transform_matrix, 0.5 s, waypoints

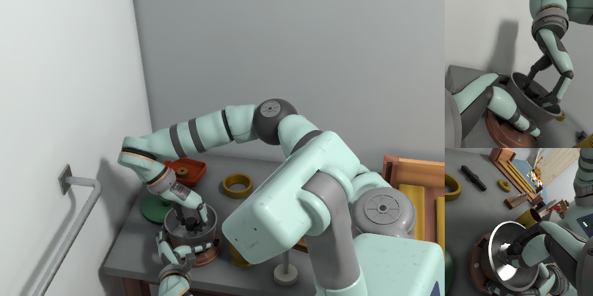R 533 -261 70, 0 0 -100, -99 -14 0, 23, tips 13 19 105, 18 56 106, 4 54 106. L 530 -246 49, -8 -98 -17, -100 8 0, 81, tips 12 12 103, 17 -100 98, 3 -98 101. Base. Camera -81 553 1072, 42 -66 -62, -86 -50 -5
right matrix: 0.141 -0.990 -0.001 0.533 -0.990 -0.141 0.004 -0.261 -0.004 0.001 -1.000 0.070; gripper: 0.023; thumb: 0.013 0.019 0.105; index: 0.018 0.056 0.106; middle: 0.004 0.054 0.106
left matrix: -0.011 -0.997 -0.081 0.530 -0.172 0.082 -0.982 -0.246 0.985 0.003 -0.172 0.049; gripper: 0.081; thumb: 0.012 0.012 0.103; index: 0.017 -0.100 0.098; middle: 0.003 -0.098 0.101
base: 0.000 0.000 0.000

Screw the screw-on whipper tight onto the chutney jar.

right matrix: -0.658 -0.753 0.000 0.533 -0.753 0.658 0.001 -0.262 0.000 0.001 -1.000 0.070; gripper: 0.004; thumb: 0.014 0.035 0.100; index: 0.017 0.044 0.102; middle: 0.004 0.049 0.103
left matrix: -0.011 -0.997 -0.081 0.530 -0.172 0.082 -0.982 -0.247 0.985 0.003 -0.173 0.049; thumb: 0.014 0.008 0.104; index: 0.018 -0.097 0.099; middle: 0.002 -0.095 0.101
